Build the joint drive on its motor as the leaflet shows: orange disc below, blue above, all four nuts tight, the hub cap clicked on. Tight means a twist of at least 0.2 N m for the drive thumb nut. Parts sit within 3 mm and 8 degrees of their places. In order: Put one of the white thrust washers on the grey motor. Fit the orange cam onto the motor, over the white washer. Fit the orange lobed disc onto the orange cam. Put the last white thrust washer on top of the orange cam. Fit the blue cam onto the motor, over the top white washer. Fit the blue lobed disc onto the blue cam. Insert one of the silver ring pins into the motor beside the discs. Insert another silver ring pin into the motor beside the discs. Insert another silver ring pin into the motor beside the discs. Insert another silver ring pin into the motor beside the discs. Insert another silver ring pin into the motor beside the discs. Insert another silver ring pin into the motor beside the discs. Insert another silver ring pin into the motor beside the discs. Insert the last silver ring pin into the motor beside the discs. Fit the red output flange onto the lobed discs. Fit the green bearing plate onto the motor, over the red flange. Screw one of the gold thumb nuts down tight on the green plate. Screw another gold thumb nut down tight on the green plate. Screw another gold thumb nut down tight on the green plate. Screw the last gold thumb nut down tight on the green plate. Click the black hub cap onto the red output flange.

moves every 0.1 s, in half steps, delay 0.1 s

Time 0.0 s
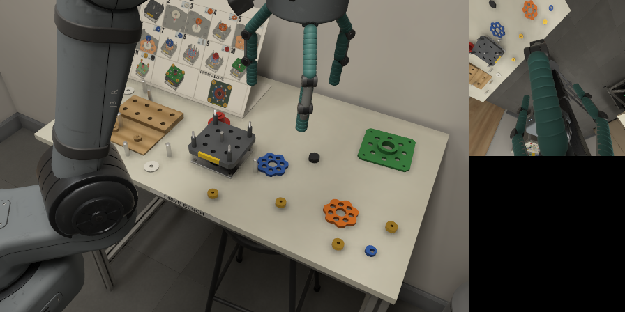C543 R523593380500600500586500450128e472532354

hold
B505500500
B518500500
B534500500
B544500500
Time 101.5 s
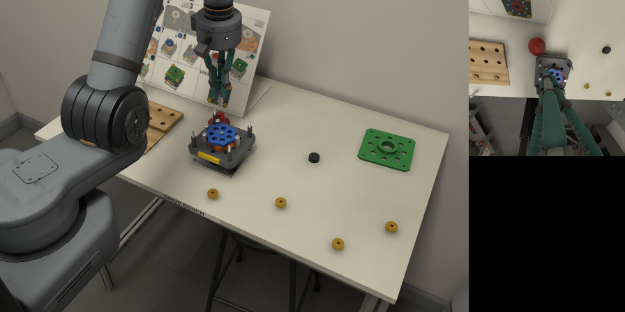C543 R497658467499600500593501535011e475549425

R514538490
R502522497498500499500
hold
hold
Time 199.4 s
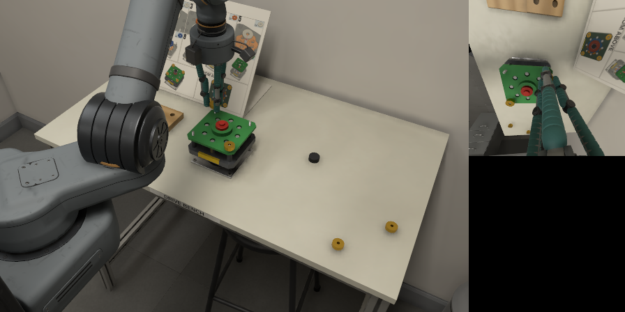C543 R489664473500600500469500595024e476557426

R500508500
R500510500
R500510500
R500508500
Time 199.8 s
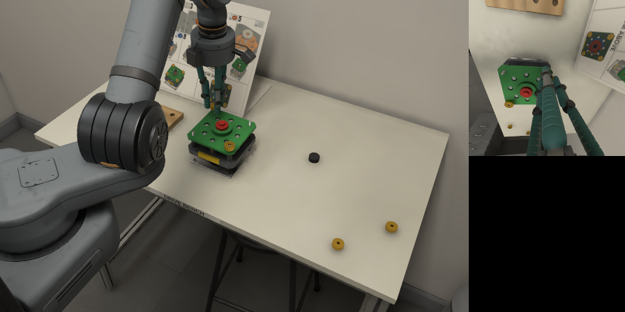C543 R489666474500600500469500595024e476558427

R500506500
hold
hold
R502500501500548500500
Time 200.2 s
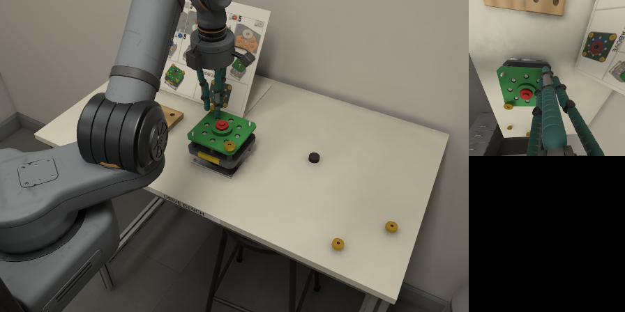C543 R489667474500600500469500595024e476559427

R502500501500598500500
R502500501500616500500
R502500501500616500500
R502500501500616500500e501504498
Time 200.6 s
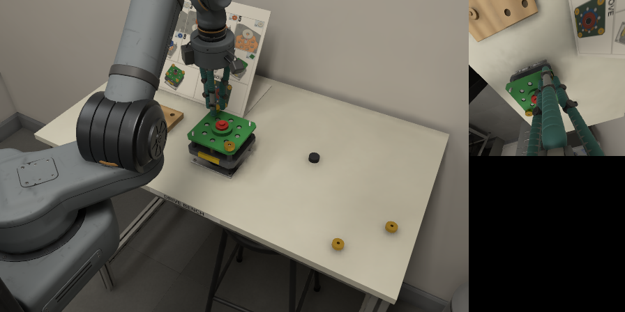C543 R489667474500600500546500589024e475558428

R502500501500616500500
R502500501500616500500
R502500501500616500500
R502500501500616500500
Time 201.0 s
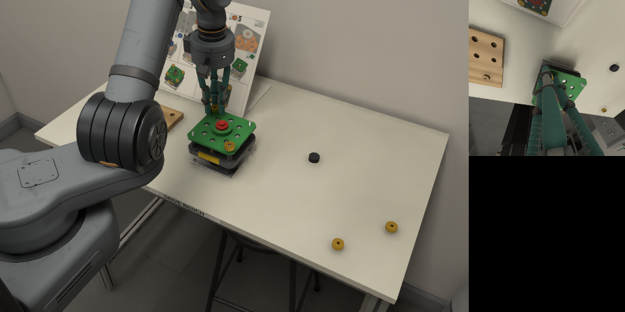C543 R489667474500600500598500521024e475558428

R502500501500616500500
R502500501500616500500
R502500501500616500500
R502500501500616500500
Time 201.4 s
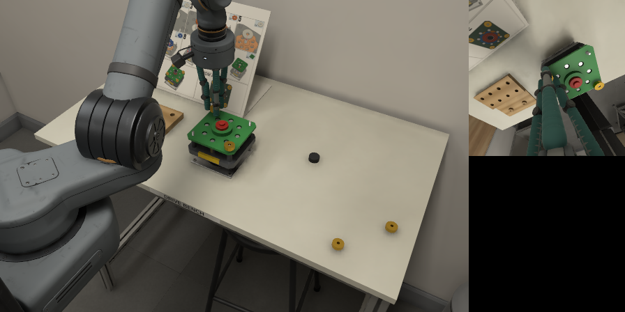C543 R489667474500600499585500448024e475557429

R502500501501616498500
R502500501501616498500
R502500501500616500500
R502500501500616500500e501500498
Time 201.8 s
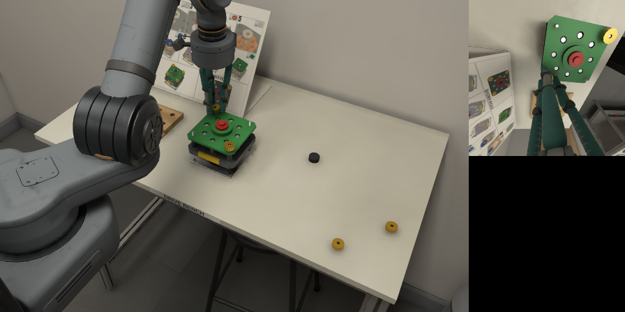C543 R489667474500600499515499401024e475557430

R502500501501616498500
R502500501501616498500
R502500501500616500500
R502500501500616500500
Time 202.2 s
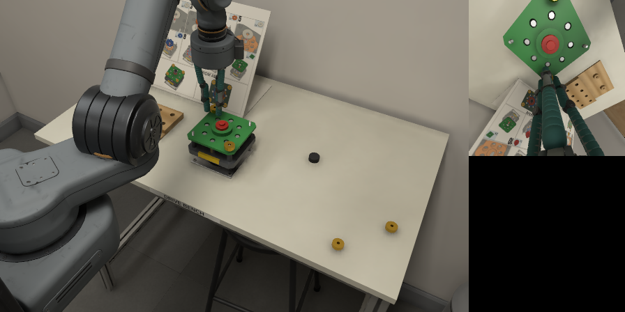C543 R489667474500600500434500425024e474556430

R502500501500616500500
R502500501500616500500
R502500501500606500500
R502500501500566500500
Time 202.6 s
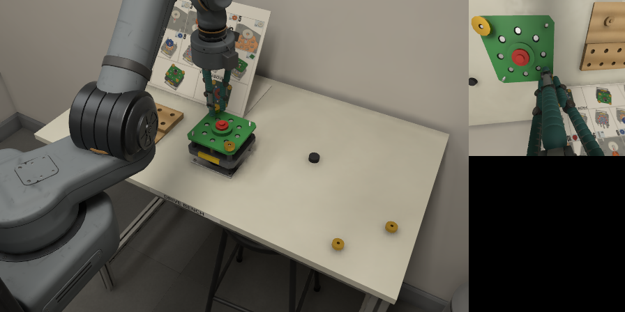C543 R489667474500600500400500502024e474555431

R502500501500524500500
hold
hold
R502500501500500500510
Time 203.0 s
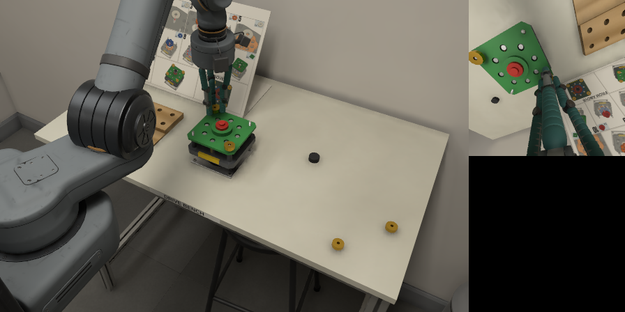C543 R489667474500600500402500522024e473555431

R502500501500500500507
hold
hold
R498500499500490500500
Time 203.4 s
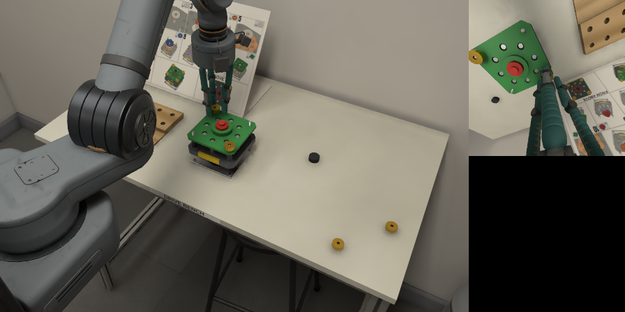C543 R489667474500600500402500522031e474555431

R498500499500450500500
R500500500500408500500
R500500500500388500500
R500500500500384500500
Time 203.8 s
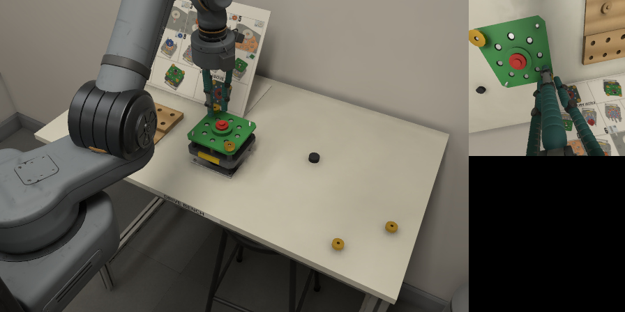C543 R489667474500600500403500476031e474555431

R500500500500384500500e505508492
R500500500500384500500
R501500498500384500500
R500500500500384500500
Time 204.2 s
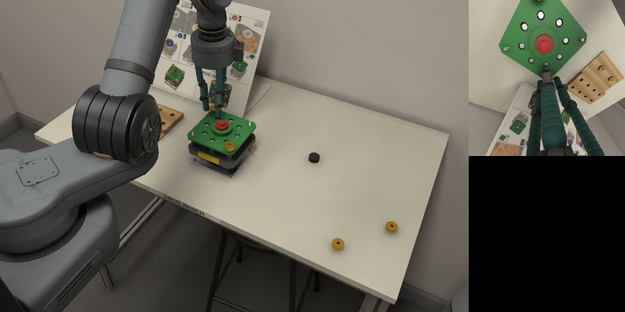C543 R489667473500600500466500406031e474557430

R499502502500384500500
R499500502500384500500
R502500501500384500500
R500500500500384500500
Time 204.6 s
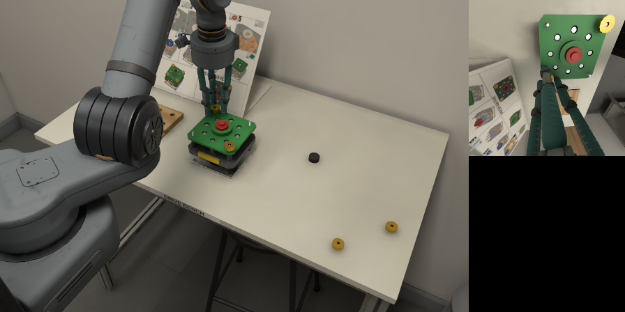C543 R489667474501600500541500409031e475557429

R500500500499384502500
R500500500499384502500
R501500498500384500500
R501500498500384500500
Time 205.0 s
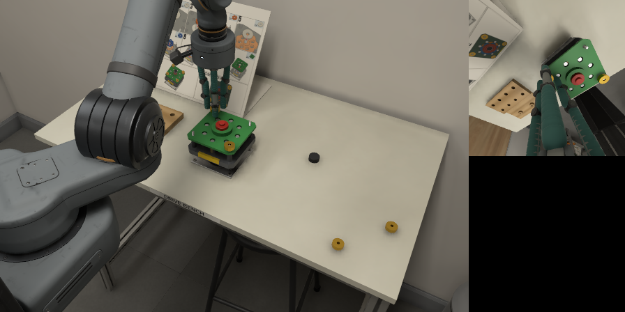C543 R489667474500600500596500473031e475558429

R500500500500384500500
R499502502500384500500
R500502500500384500500
R500500500498384499500
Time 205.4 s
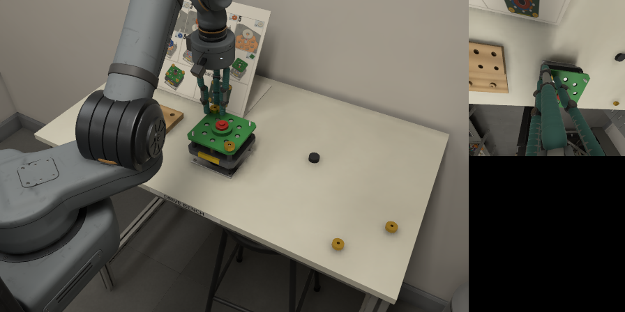C543 R489667474500600500583500556031e475558428

R500500500498384499500
R500500500500384500500e504508493
R500500500500386500500
R501500498500394500487
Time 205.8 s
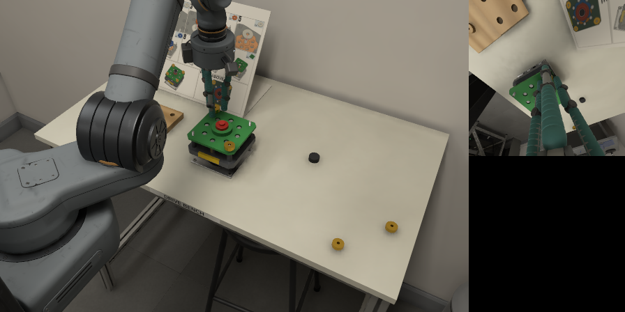C543 R489667474500600500500500600031e476559427

R500500500500432500500
hold
R500500500500496500500
hold
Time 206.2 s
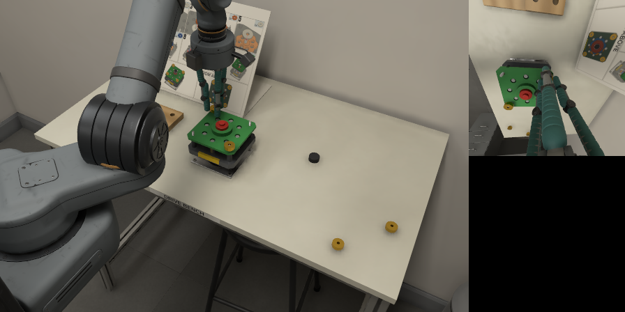C543 R489667474500600500469500595025e476559427

hold
R502500501500510500500
R502500501500550500500
R502500501500592500500
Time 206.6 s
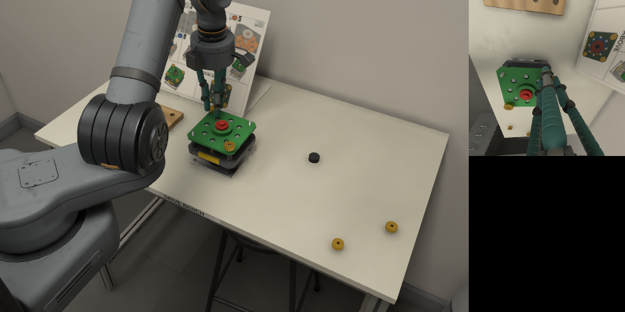C543 R489667474500600500484500599024e476559428

R502500501500612500500
R502500501500616500500
R502500501500616500500
R502500501500616500500
